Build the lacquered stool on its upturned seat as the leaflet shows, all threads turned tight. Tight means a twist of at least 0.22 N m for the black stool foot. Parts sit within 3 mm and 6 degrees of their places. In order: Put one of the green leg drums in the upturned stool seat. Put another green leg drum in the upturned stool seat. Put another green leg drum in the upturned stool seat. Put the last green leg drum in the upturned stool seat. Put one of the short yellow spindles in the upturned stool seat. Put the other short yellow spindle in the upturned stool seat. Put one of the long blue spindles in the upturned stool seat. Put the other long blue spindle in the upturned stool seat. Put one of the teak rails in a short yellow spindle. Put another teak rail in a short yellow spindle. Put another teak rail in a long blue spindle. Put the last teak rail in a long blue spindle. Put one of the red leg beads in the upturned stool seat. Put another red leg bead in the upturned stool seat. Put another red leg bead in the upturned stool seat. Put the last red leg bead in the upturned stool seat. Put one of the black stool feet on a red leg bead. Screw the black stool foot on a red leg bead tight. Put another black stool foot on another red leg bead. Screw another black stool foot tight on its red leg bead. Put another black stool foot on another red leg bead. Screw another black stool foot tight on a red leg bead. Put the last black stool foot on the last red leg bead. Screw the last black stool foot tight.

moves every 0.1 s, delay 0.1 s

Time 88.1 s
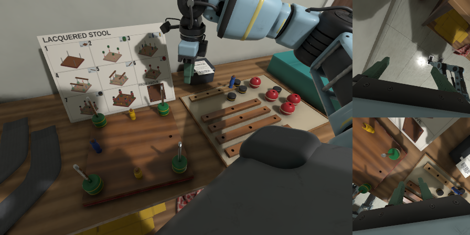C547 R517576368499600500527500596037e586535335 L366580179500600500579500562110e402556119 E461547

R545507531500494500500
R545508531501494500500
R545508531501493500500
R545508531500493499500
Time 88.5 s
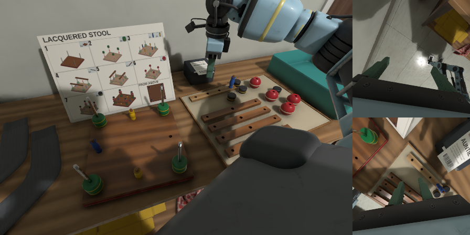C547 R536579382499600501518500598037e595538332 L366580179500600500579500562110e402556119 E461547

R545509531500494499500
R544512531500494500500e509500496
R543514530500495500500
R536517525501496500500
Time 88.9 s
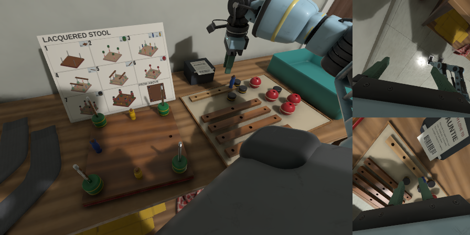C547 R556584395499600500509500600037e598538330 L366579179500600500579500562110e402556119 E461547

R527521518
R517521511
R508517506
R502510502500499500500
